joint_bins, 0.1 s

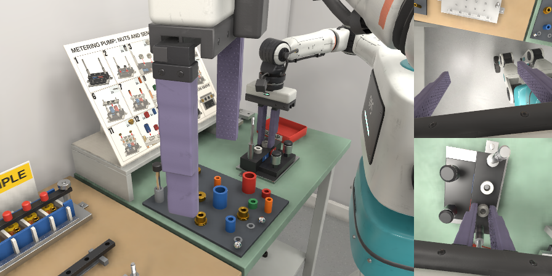R joints 99 74 -98 126 -87 89 -19, 354 -309 57, 0 1 -100, 95 -32 0, 21. L joints 162 55 -121 97 -47 115 -139, 330 320 366, 0 0 -100, 0 -100 0, 128. Torso joints 330. Base. Camera 240 609 549, 27 -84 -47, -95 -31 0

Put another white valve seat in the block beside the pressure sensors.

128 128 128 128 128 128 128 68 128 128 128 128 128 128 128 255 128 128 128 128
